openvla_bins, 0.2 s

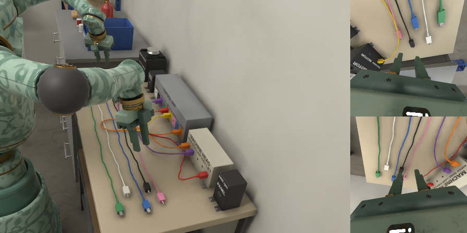R -100 82 944, 13 91 39, 56 -39 73, 32. L -318 -254 1406, -2 61 80, -97 -20 13, 32. Base. Camera 705, 12 -83 -54

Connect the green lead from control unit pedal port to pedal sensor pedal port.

123 147 105 124 151 142 74 114 138 119 130 106 114 74 128 128 128
